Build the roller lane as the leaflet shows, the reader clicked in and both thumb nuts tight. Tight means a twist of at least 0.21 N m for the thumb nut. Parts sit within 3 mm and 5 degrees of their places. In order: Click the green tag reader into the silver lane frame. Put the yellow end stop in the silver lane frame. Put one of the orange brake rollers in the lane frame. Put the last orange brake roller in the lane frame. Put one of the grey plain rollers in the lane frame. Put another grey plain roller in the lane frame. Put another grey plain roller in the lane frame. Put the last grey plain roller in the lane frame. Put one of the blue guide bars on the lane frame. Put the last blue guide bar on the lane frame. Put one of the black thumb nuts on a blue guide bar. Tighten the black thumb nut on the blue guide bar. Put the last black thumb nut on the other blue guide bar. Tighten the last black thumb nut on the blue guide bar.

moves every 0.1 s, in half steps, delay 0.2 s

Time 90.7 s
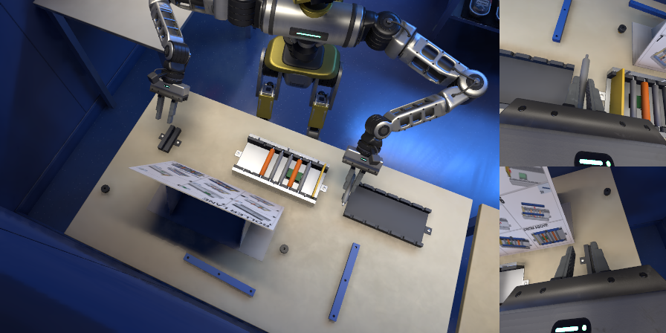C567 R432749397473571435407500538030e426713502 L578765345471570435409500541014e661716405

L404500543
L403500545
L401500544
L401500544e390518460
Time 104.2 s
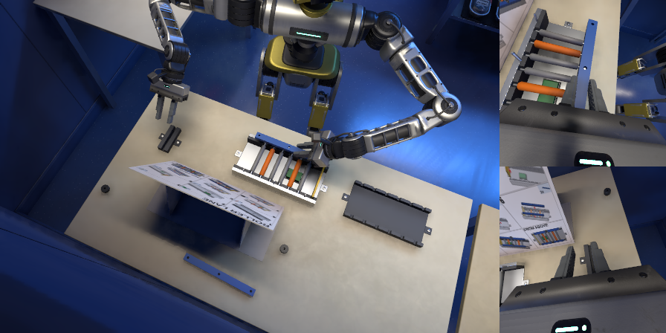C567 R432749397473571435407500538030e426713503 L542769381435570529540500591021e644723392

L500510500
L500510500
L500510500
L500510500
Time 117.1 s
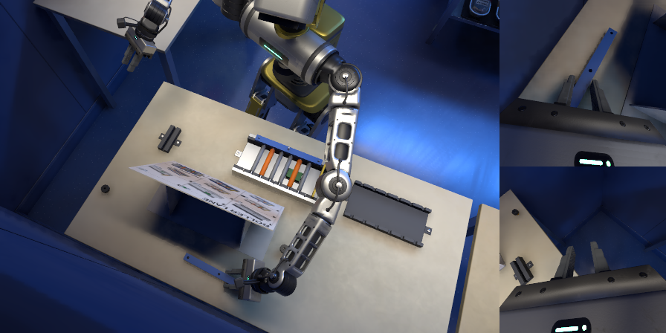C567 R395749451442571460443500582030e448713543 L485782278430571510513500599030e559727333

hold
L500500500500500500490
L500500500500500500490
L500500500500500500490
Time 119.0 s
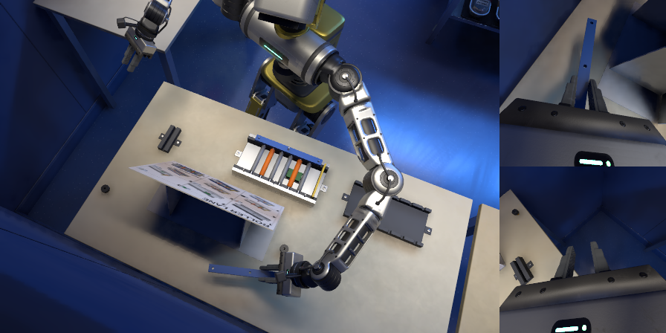C567 R395749451442571460443500582030e448713543 L513767280430571509513501599021e593719334

L604486518500500500500
L598488524500512500500
L592490527500524500500
L588494530500532500500
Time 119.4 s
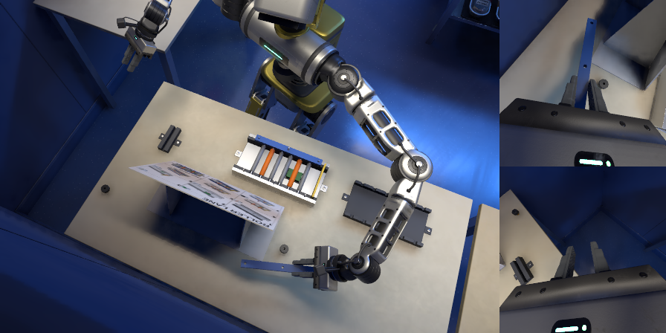C567 R395749451442571460443500582030e448713543 L537764284430571508512501599021e610714342

L586494534503536499500
L583496541503538499500
L576498548500538500500
L558498566500536500500
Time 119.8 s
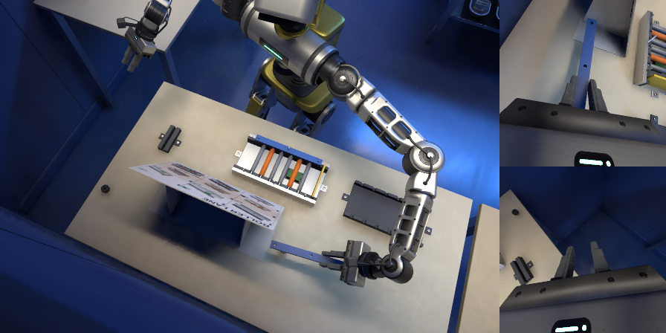C567 R395749451442571460443500582030e448713543 L557762291433571524534500594021e616711345

L530498583500532500500
L493500592e545468543
L461500593502498501500
L440500588502488501500
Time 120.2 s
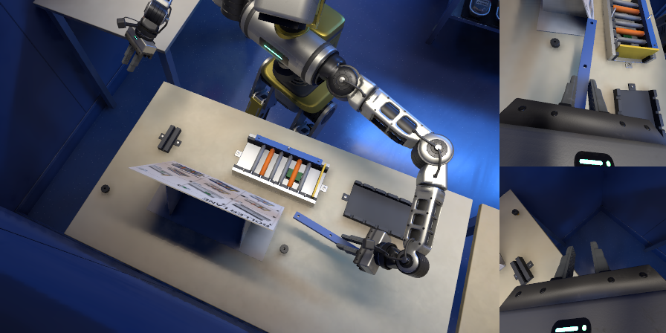C567 R395749451442571460443500582030e448713543 L569761302441571539555501583021e622706350

L430500582503486499500
L424500577502488501500
L422500576500488500500
L422500576500486500500
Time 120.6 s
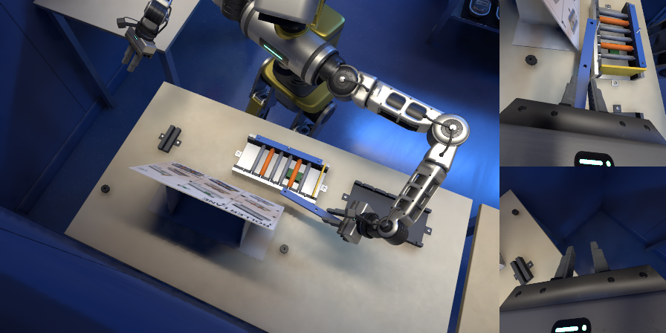C567 R395749451442571460443500582030e447713543 L558761324440571537553500585021e630699360

L423502574501486503500
L428506565501490503500
L435508553500494500500
L449512536500496500500
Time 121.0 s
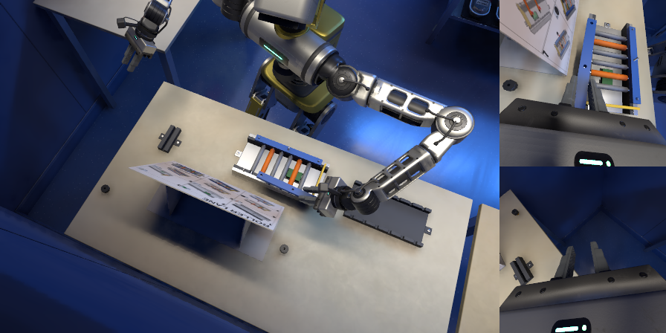C567 R395749451442571460443500582030e447713543 L541762341437571531545500589021e631696363

L464514519
L483508507
hold
hold
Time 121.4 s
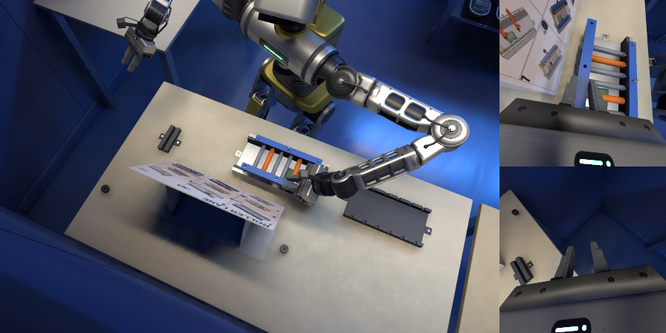C567 R395749451442571460443500582030e447713543 L530764350436571529542500591021e628699358

L500500500
L499502497502500501500
hold
L501506498502500501500
L500510500
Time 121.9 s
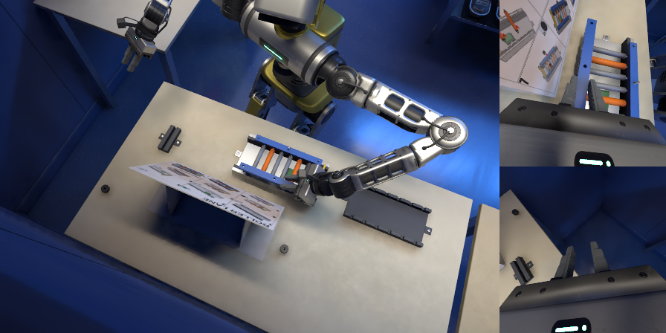C567 R395749451442571460443500582030e448713543 L529765350436571530542500591021e627699357

L500510500
L501510498
L500514500
L498512499
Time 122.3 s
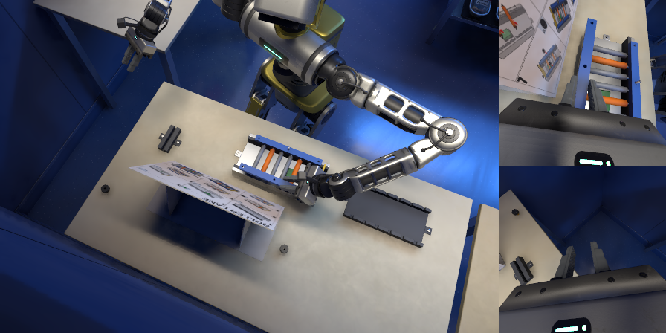C567 R395749451442571460443500582030e447713543 L530766350435570530542499591021e627700357

L500510500
L500510500
L500512500
L500512500
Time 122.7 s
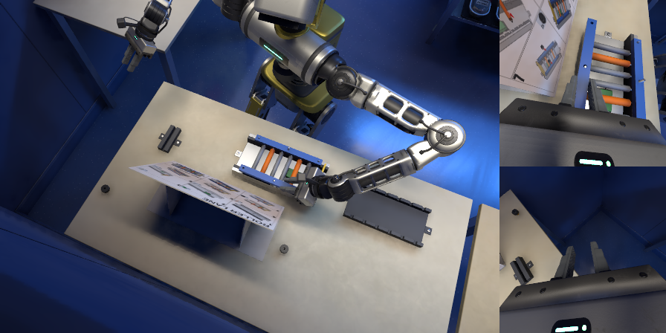C567 R395749451442571460443500582030e448713543 L530769350435570530542499591021e626700356

L500510500
L500510500
L500512500
L498508499
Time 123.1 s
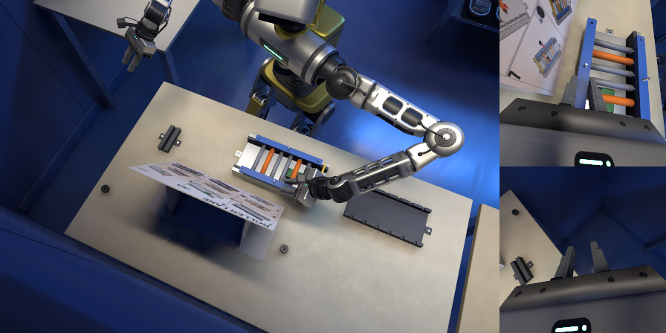C567 R395749451442571460443500582030e448713543 L530772350435570530542499591021e626701355

L498508499
L500500500
hold
hold
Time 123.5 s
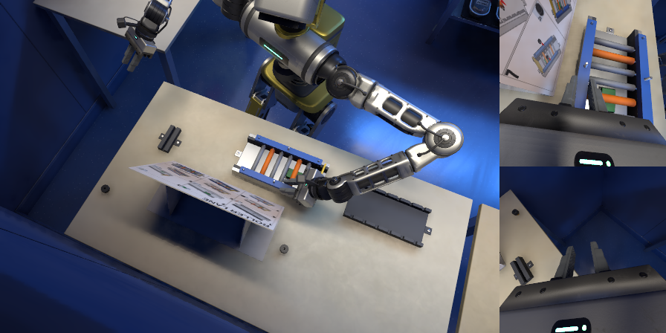C567 R395749451442570460443500582030e448713543 L530773350435570530542500591021e626701355

hold
hold
hold
L498500499500500500515
L498500499500500500511
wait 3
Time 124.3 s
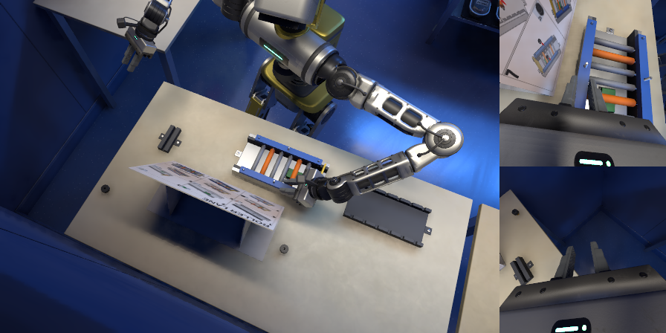C567 R395749451442571460443500582030e448713543 L530773350435570530542499591021e626701355

hold
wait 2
L500482500
L500464500
L502460501
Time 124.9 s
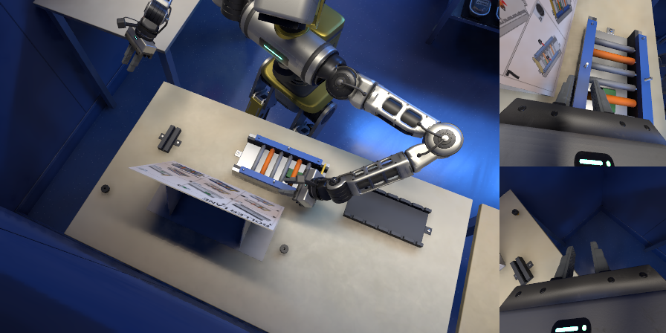C567 R395749451442571460443500582030e448713543 L529773350435570530542499591032e626702355

L499464502
L500478500
hold
hold
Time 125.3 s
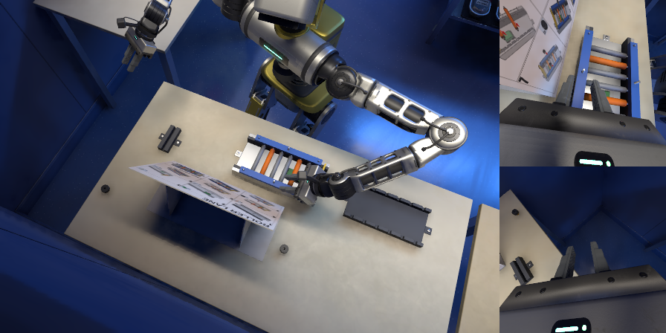C567 R395749451442571460443500582030e448713543 L529765350435570530542499591032e627699357

hold
B499500504
B495500515
B490500530
R503498499 B485499545
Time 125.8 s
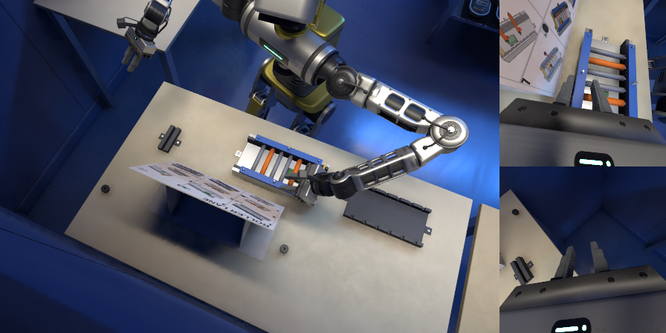C567 R395749451442571460443500582030e447713542 L530764350435570530542499591032e628699358

R501498498 B481499557
L502500501 B478499564
R501500498 B477499567
B477499567
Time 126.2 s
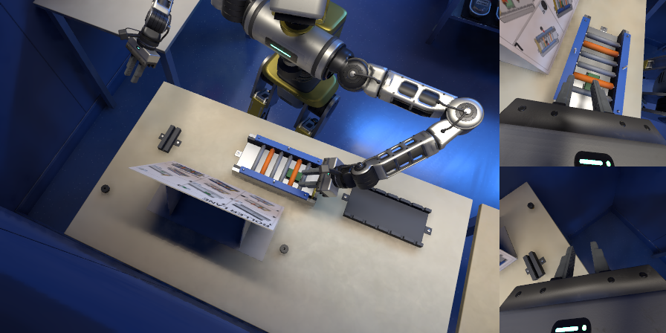C567 R400749439446571454434500576030e440713534 L544764353432570523532499595032e643699375

B479499562
L500500500 B482499553
R499500502 B486499542
L498500499 B491499528
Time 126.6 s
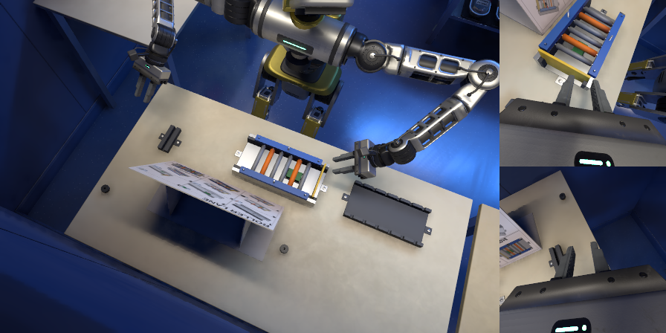C567 R412749418457571444420500561030e432713520 L571764364429570509511499599032e663698406

B496500512
R497502501 L496500498
hold
hold
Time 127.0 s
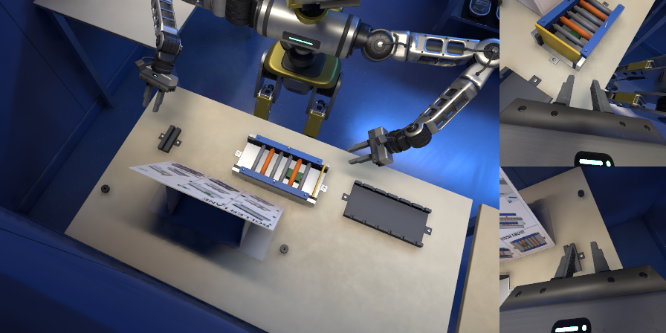C567 R420749409464571439414500551030e429713513 L584764372428570500500499600032e670699421

hold
L486500483500498500500
L473500462500496500503
L459502441500494500500
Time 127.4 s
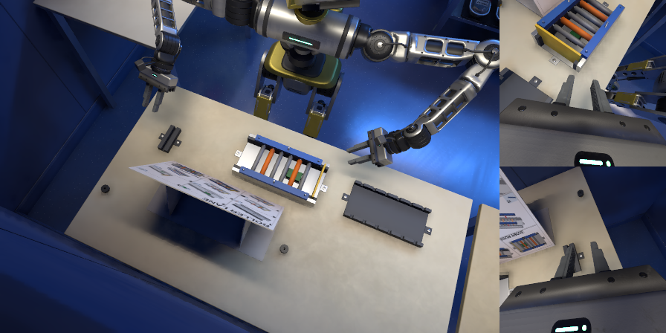C567 R420749409464571439414500551030e429713514 L584764372429570501500499600032e670699420

L446502427500492500500
L438502418500492500500
L436500413498492499503
L434500412497492501500
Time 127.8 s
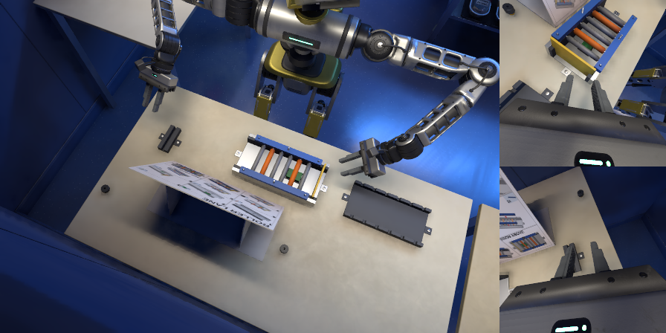C567 R420749409464571439414500551030e429713514 L575764360429570498496499600035e667708408

L434500412499490502500
L436500413500490500500e434536432
L436500413498490499503e427522433
L434502412498490499500
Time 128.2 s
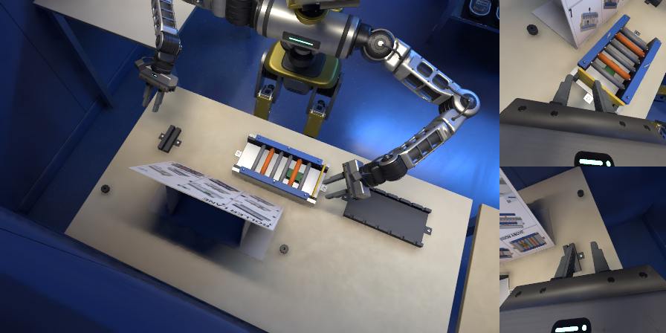C567 R420749409464571439414500551030e429713514 L560764341428569494490499599038e655722391

L435502410498490499500
L437502411497492501500
L436502413497492501503
L439508416498492499500
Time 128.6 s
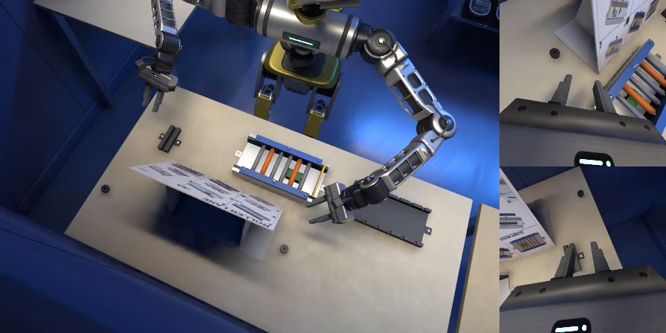C567 R420749409464571439414500551030e429713514 L546764321429570489483499599041e637727377

L446518423498492499500
L466530450
L487534477
L499524493
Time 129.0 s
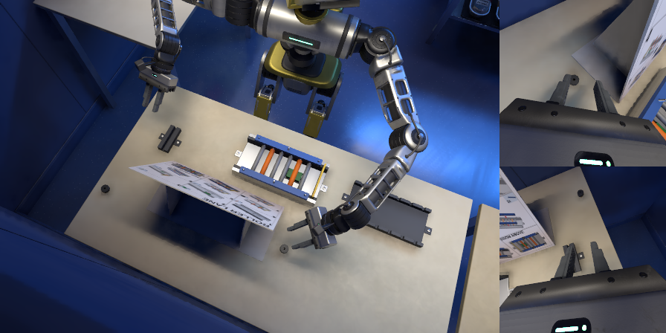C567 R420749409464571439414500551030e429713514 L532767303430570485478499598044e615728368

hold
hold
hold
L495514497
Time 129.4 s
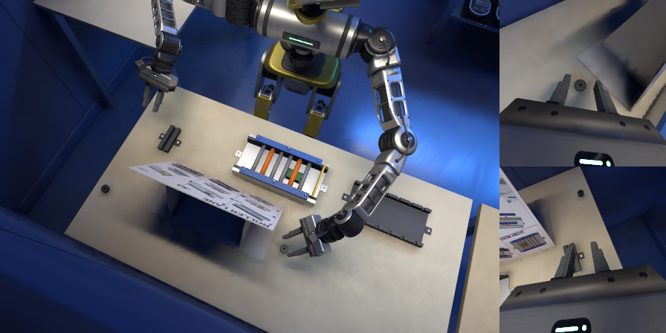C567 R420749409464571439414500551030e429713514 L530771300430570484477500597044e610730368

L490528497
L489536499499498502500
L491536500
L496532500
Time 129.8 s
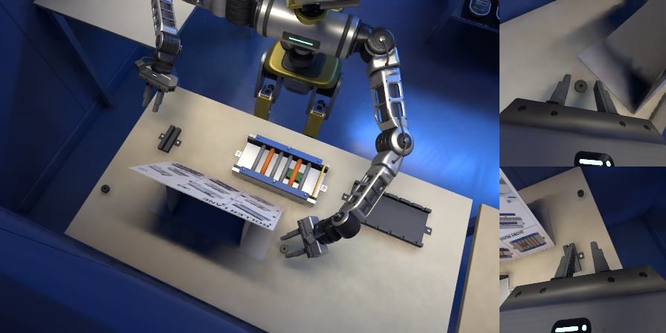C567 R420749409464571439414500551030e429713514 L529775300430570483477500597044e609731368

L498522499
L500512500
L500504500
hold
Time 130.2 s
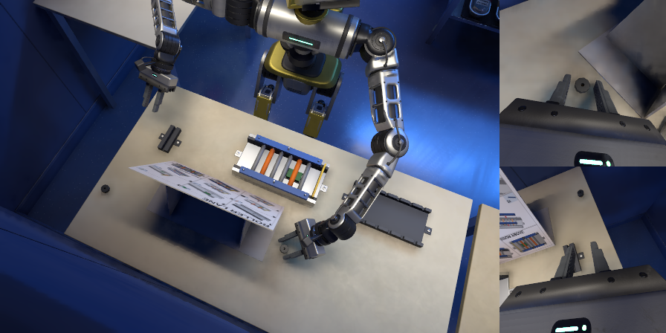C567 R420749409464571439414500551030e429713514 L528782300430569483476500597044e606734369

hold
L500500500500500500460
L500500500500500500460
L500500500500500500461
hold
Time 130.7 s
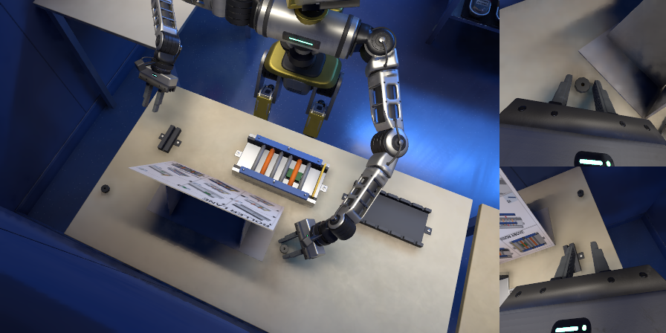C567 R420749409464571439414500551030e429713514 L528782300430569483476500597027e606734369

L500498500
L500486500
L500468500
L504452505
L512440511
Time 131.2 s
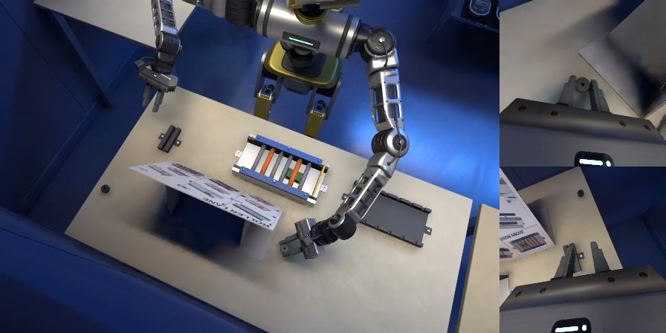C567 R420749409464571439414500551030e429713514 L528779300430569483476500597026e607734369

L529432527500504500500
L544434545500508500500
L560452562500512500500
L567474573502516501500
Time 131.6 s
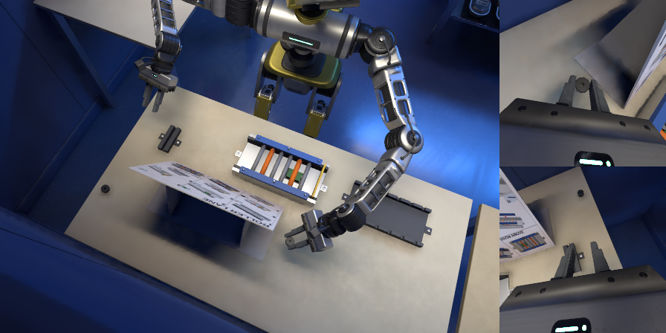C567 R420749409464571439414500551030e429713514 L532766304430569483478501597026e615729369

L566490579502518501500
L559498584502520501500
L529500593502520501500
L495502597503520499500
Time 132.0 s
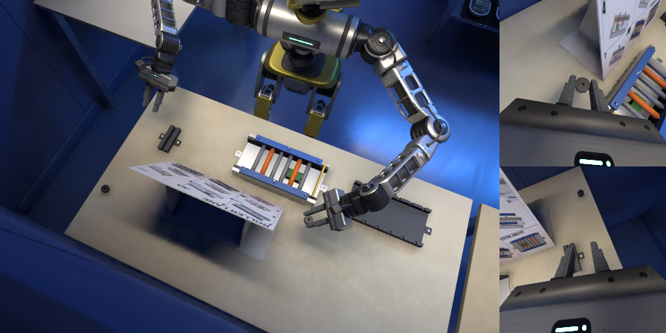C567 R420749409464571439414500551030e429713514 L546761320428569491489501599026e634727376

L458502586501518498500
L431502572500518500500
L414502562502518501500e456508472
L411502554502518501500
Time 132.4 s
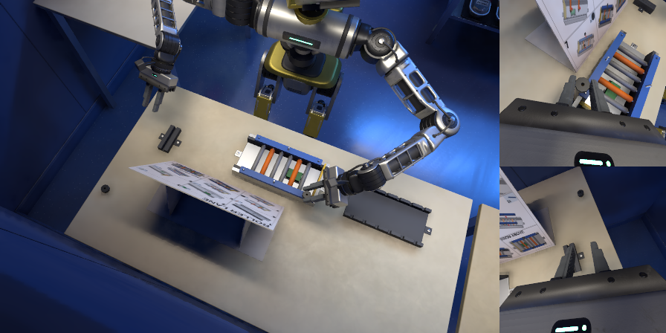C567 R420749409464571439414500551030e429713514 L543761340428569502503500600026e642726381

L420502545500514500500
L436506538500508500500
L460514524499504502500
L483522511
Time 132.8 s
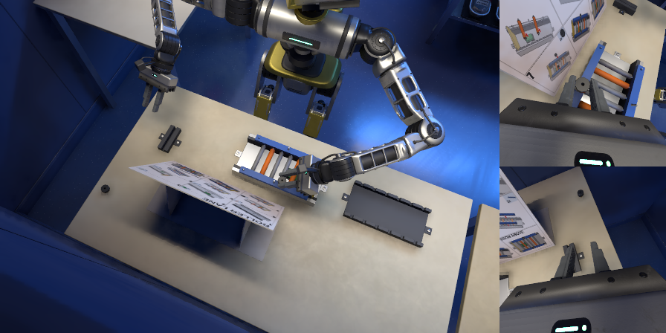C567 R420749409464571439414500551030e429713514 L525761351429569511515500599026e631729374

L496516503
hold
hold
hold
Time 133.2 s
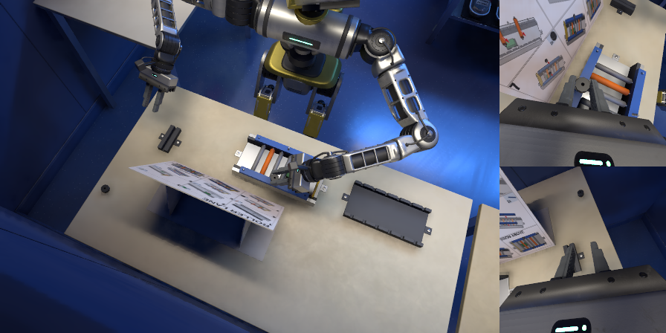C567 R420749409464571439414500551030e429713514 L521765354428569511516500599026e627731373

L501500498
L499502497
L499504497
L500506500
L500508500
L500510500
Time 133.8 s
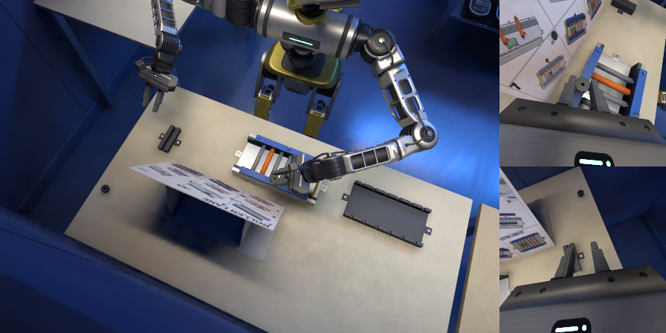C567 R420749409464571439414500551030e429713514 L521765353428569511516500599026e627731373

L500510500
L500514500
L500518500501500498500
L500500500501500498500
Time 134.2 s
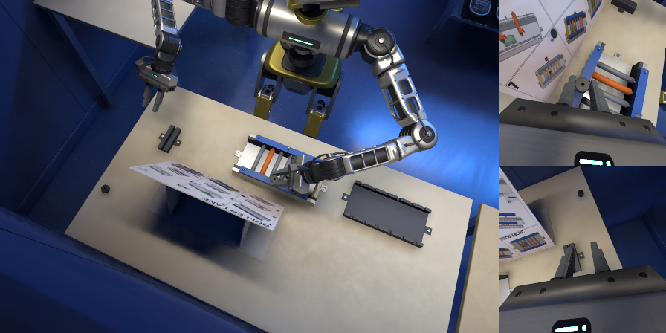C567 R420749409464571439414500551030e429713514 L521766353428569511516500599026e627732374

hold
hold
hold
hold
